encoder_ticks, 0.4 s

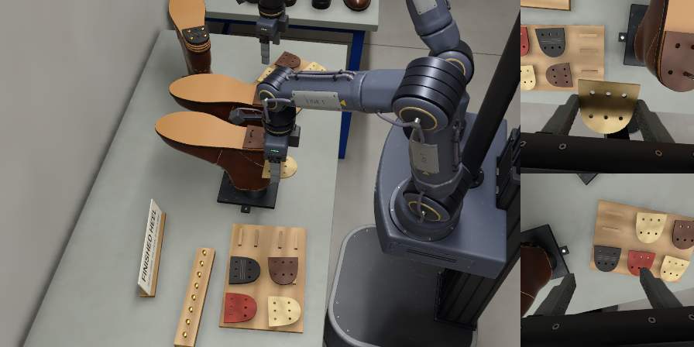R joints 1 34 6 80 -24 69 17, 533 -233 216, -1 1 -100, -6 -100 -1, 82. L joints -17 14 -6 107 -20 64 28, 403 189 245, 0 0 -100, 12 -99 0, 71. Torso joints 479. Base. Camera 211 971 1189, 18 -61 -77, -96 -27 -1
2061,2435,2112,2962,1770,2835,2236,82,1852,2210,1977,3270,1820,2774,2365,71,479,0,0,2048

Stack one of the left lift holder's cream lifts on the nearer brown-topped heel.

2183,2527,2091,2936,1751,2721,2203,82,1792,2336,2009,3084,1840,2860,2431,61,478,0,0,2048
